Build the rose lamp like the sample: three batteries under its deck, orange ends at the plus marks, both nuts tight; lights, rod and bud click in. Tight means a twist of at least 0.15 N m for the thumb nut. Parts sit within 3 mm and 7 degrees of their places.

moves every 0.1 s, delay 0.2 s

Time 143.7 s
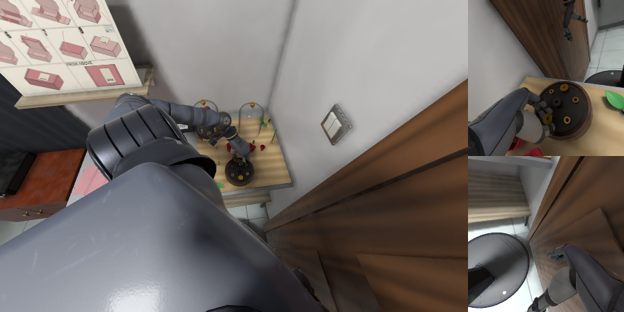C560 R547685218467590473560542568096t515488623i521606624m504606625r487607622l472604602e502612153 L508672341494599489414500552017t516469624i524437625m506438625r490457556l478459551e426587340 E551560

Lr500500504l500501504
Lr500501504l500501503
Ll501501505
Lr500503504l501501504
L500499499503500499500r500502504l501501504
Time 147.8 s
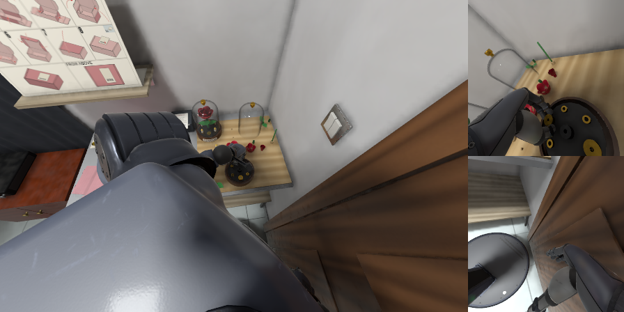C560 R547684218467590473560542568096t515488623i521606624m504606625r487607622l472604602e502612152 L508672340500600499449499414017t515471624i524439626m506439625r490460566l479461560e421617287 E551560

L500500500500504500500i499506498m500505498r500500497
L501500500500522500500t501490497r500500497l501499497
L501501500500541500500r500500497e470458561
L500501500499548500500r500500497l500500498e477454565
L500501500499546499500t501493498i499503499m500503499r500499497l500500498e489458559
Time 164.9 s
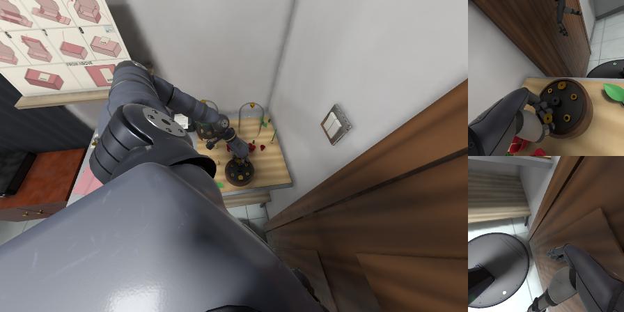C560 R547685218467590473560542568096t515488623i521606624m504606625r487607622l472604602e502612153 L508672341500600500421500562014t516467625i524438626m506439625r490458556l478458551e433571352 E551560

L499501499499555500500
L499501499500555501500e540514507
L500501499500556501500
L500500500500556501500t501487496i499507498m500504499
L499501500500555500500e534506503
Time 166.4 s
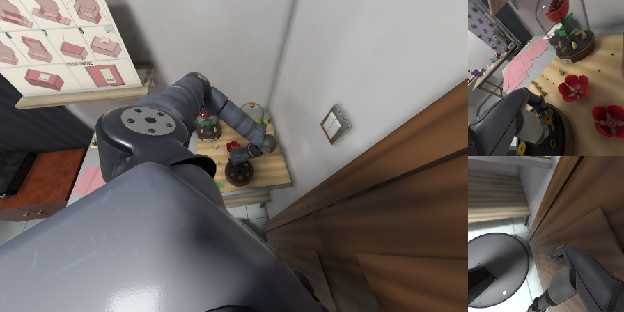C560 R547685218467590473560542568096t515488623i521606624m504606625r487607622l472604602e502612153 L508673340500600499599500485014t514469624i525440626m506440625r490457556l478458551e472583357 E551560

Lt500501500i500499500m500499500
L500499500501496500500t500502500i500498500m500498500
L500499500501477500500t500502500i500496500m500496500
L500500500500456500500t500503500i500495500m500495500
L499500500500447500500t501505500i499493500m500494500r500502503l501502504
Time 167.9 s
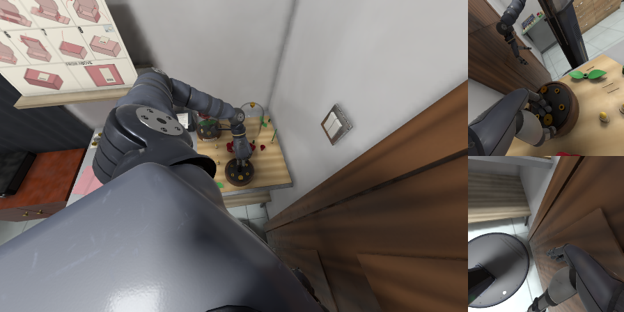C560 R547684218467590473560542568096t515488623i521606624m504606625r487607622l472604602e502612152 L508672340499600499462500593028t515475625i524432626m506432625r490459564l478460558e443577354 E551560

L499500499500458500500
L500500500501464500500r500501501
L500500499501474499500
L501499499500483499500
L500500499500487500500l501501501
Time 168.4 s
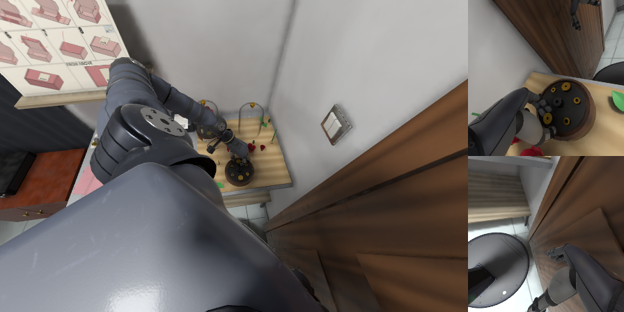C560 R547685218467590473560542568096t515488623i521606624m504606625r487607622l472604602e502612153 L507672341499600500407499537028t515475625i524432626m506432625r490460566l478460559e431569351 E551560

L500500500500488500500
L500500499500488500500
L500500499500488500500
L500500499500487500500
L500500500500487500500
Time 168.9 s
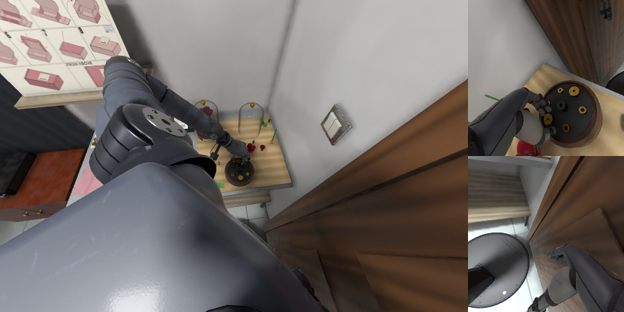C560 R547685218467590473560542568096t515488623i521606624m504606625r487607622l472604602e502612153 L507672340500600500401500514028t515475625i524432626m506432625r490460566l479461560e428567350 E551560

L500500501500485500500
L501500501500480500500
L501500500500475500500
L501499500501473500500
L501499501501470500500
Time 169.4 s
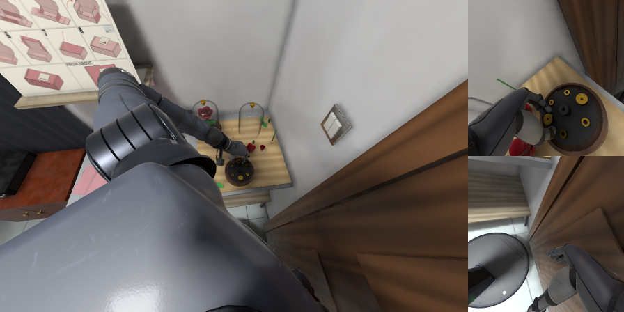C560 R547685218467590473560542568096t515488623i521606624m504606625r487607622l472604602e502612153 L507672340500600499402499483028t515475625i524432626m506432625r490460566l479461560e423572345 E551560

L501501500500460500500
L500502500500456500500
L499501500501472500500
hold
hold
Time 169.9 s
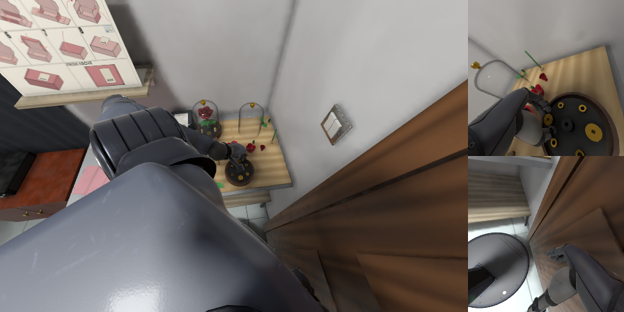C560 R547685218467590473560542568096t515488623i521606624m504606625r487607622l472604602e502612153 L508672340500600499433500426028t515475625i524432626m506432625r490460566l479461560e419586336 E551560

Lt500494500i500506500m500505500
hold
Lt500494500i500507500m501505500
Lt500499500i500507500m501505500
Li500502499m500505500
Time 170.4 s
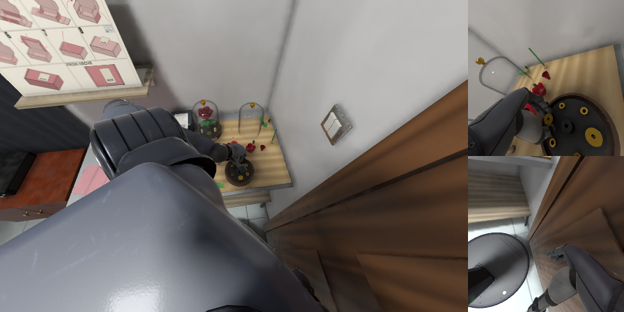C560 R547685218467590473560542568096t515488623i521606624m504606625r487607622l472604602e502612153 L507672340500600500435500424020t515471625i524437626m506436625r490460566l479461560e420588334 E551560

Lm500505500
L500500499t501494498i499505498m500501499l500500499
Lt501489497i499507498m500502498r500499498l500499498
Lt501488497i499508499r500500497l501500497
Lt501490498m499503499l501500497
L500500499500507500500r500500497l501500497
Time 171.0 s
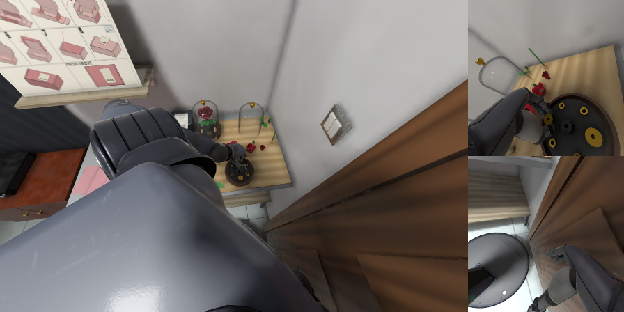C560 R547685218467590473560542568096t515488623i521606624m504606625r487607622l472604602e502612153 L508672340500600500435500424016t514470624i524439626m507439625r491460565l479461559e420588334 E551560

L500501499500528500500m500504499r500500497
L500501499499543500500l500500498
L500501500499539500500t502490497m500504498r499500497l500500498
L500501500499530500500t502489497i498509497l500500498
L499501499500527500500t502487496m500505498r500499497l500499498
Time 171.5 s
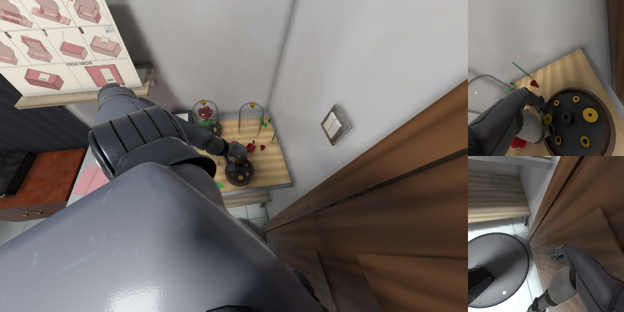C560 R547685218467590473560542568096t515488623i521606624m504606625r487607622l472604602e502612153 L508673340500600500409500459015t514469625i524439627m506439625r491460561l479461555e420580340 E551560

L499501499500525500500m500504498r500499498l500499498
L499501499499520500500
L500501499499514500500r499499499l500499499
L499500499500512500500l500499499
L499500499500512501500
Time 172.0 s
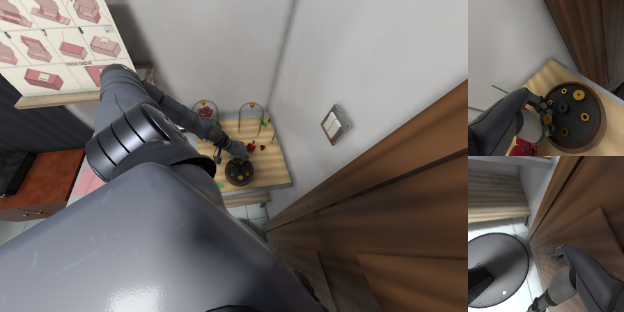C560 R547685218467590473560542568096t515488623i521606624m504606625r487607622l472604602e502612153 L508673340500600499400500502015t514469624i524439626m506440625r490459557l479460552e425571347 E551560

L499501499500511501500r500499499l500499499
L499501499500511500500
L499501500500511500500
L499501500500511500500e506498504
L499500499500512500500
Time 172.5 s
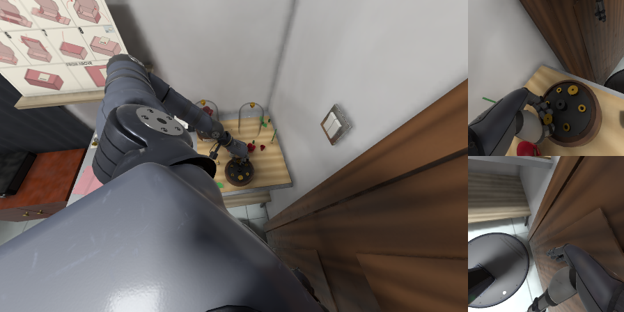C560 R547685218467590473560542568096t515488623i521606624m504606625r487607622l472604602e502612153 L508673340500600500403500522015t515469624i524439626m506440625r490458556l478458551e430567351 E551560

L499501500500515501500
L499501499500525500500
L499500499500535500500
L499500500499542500500
L500501500499549500500e527514508
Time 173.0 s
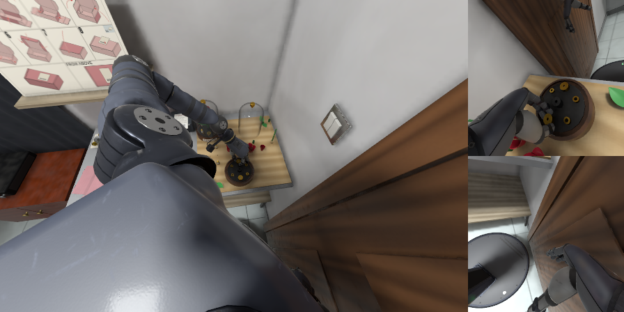C560 R547684218467590473560542568096t515488623i521606624m504606625r487607622l472604602e502612153 L508672340500600500416500554015t514469624i524439626m506439625r490458556l478458551e433568352 E551560

L500500499500554500500
L499500499500555500500
L499500500500555501500e541512508
L499500500500555501500
L499500500500555500500i498510497m500503499r500499500
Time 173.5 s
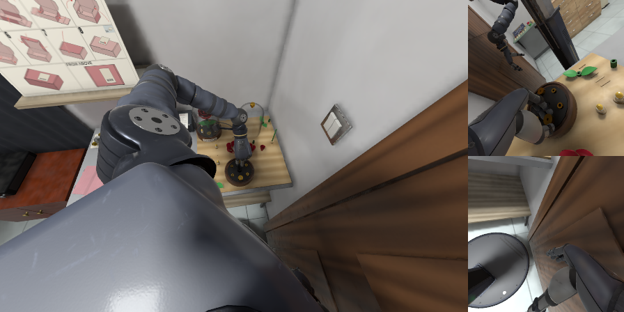C560 R547685218467590473560542568096t515488623i521606624m504606625r487607622l472604602e502612152 L508673340501600499495501600015t514469624i524439626m506440625r490458556l478458551e447576356 E551560

L499501500500555500500e534506502
L500500500501555500500
L500500500501555500500e529500501
L500500500500554501500
L500500500500554501500
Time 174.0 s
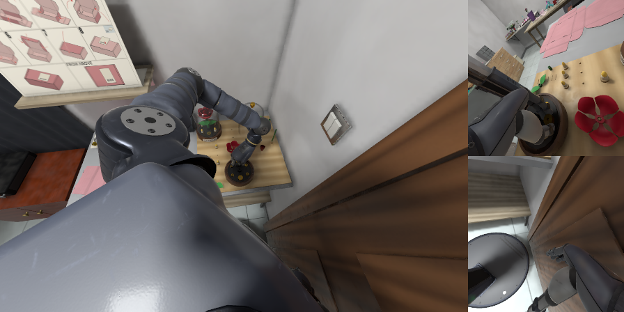C560 R547685218467590473560542568096t515488623i521606624m504606625r487607622l472604602e502612153 L508673340501600499584500554015t515469624i524439626m506440625r490457556l478458551e466580358 E551560

L500500500500544500500
L500500500500522500500
hold
L500500500500500500500t500488497
hold
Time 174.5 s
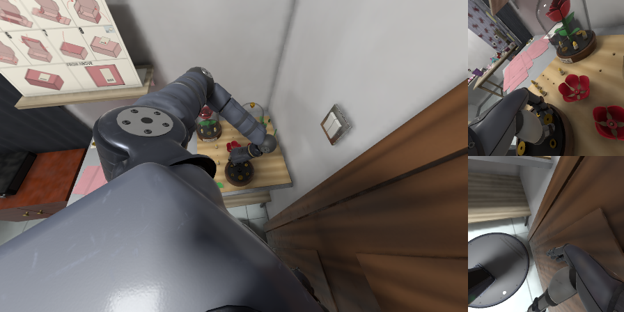C560 R547685218467590473560542568096t515488623i521606624m504606625r487607622l472604602e502612153 L508673340499600499599501486015t515469624i524439626m506440625r490457556l478458551e475579358 E551560

Lt500493498i499506498m500502499
L500499500t500499500i500501500m500501500
L500498500t501501500i500498500m500499500
Lt501502500i500497500m500497500
L500499500500490500500t500503500i500496500m500496500
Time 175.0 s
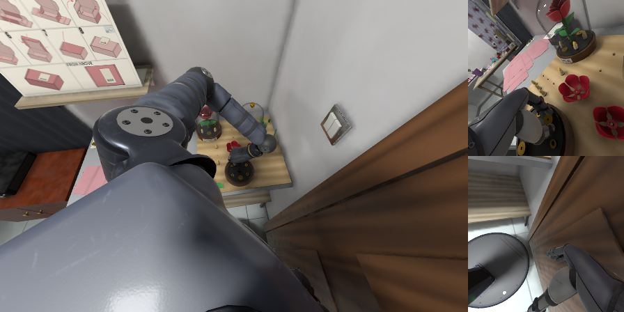C560 R547685218467590473560542568096t515488623i521606624m504606625r487607622l472604602e502612153 L508673340499600499599500486017t515470625i524439627m506440625r490457556l478458551e475579358 E551560

L499500500500468500500t500506500i500492500m500493500r500501502l500501501e493499501
L499500500500451500500t500504500i500494499m500495500l500502504
L500500501501446500500t500501500i499497499r500502506l501503504
L500500500500445500500r500501504l501501505
L499500500500445500500i500501500
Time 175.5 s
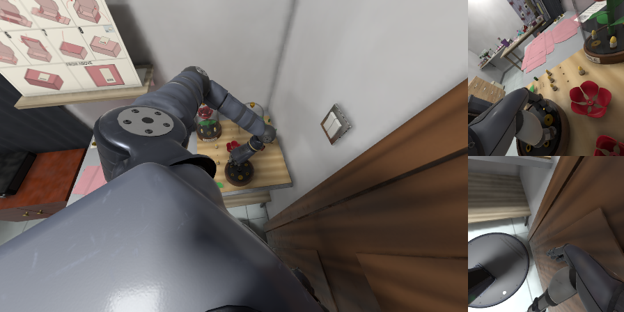C560 R547685218467590473560542568096t515488623i521606624m504606625r487607622l472604602e502612153 L507672340500600500593500537029t515476625i524431626m506433625r490458558l478460553e471579358 E551560

L499500500500446500500r500500502l500500503e468494499
L500500500500446499500r500500502
L500500499500445499500r500500502l500500502
L500500498500445499500m500497501r500500502
L500501499500446500500r500500502l501500501e463485493
